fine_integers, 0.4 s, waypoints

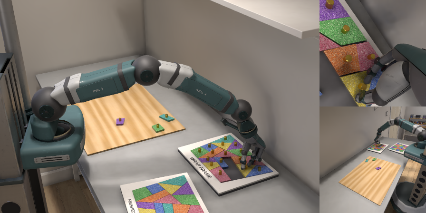R 746 -41 28, -23 -28 -93, 89 34 -32, 13, tips 17 14 125, 21 43 117, 5 40 64. Base. Camera 302 -1335 985, 8 88 -46, 99 -11 -4
74631,-4097,2840,-16959,-25335,5675,1276,1658,1351,12537,2124,4256,11730,521,3998,6422,0,0,0

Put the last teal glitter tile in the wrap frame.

74457,-3414,4695,-16847,-25416,5685,1255,1635,1374,12542,2120,4247,11727,518,4005,6422,3,1,2
